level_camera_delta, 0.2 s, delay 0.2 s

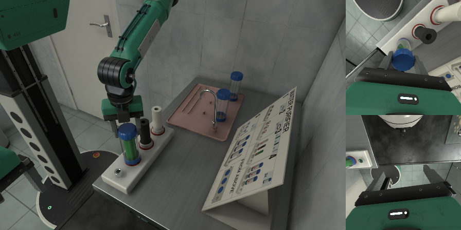R -289 364 172, 0 100 0, -38 0 -93, 110. L -146 453 476, -1 100 1, 98 1 21, 58. Base. Camera 1429, 0 63 78, 100 1 0

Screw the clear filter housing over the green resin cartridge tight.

R500500500500500500500 L502500499499501500515 B500500500
